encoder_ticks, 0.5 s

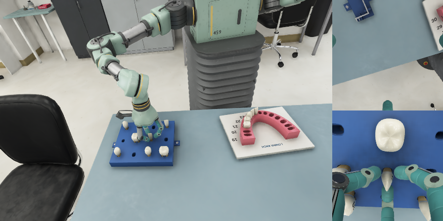R joints 76 66 -83 102 -129 102 41, 455 -401 55, 0 0 -100, -80 59 0, 23, tips 0 -19 146, 17 10 146, -17 10 146. L joints 116 39 -107 69 -112 119 -103, 576 323 291, 0 0 -100, 0 -100 0, 142, tips 0 82 147, 71 -41 147, -71 -41 147. Torso joints 299. Base. Camera 987 -313 628, -76 -1 -65, 9 99 -13
2908,2802,1098,3210,584,3205,2511,23,0,-19,146,17,10,146,-17,10,146,3366,2497,831,2834,771,3408,878,142,0,82,147,71,-41,147,-71,-41,147,299,0,0,2048

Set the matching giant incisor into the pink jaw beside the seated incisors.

2933,2805,1100,3217,585,3235,2500,0,0,-12,146,9,6,146,-10,5,147,3366,2497,831,2834,771,3407,878,142,0,82,147,71,-41,147,-71,-41,147,299,0,0,2048
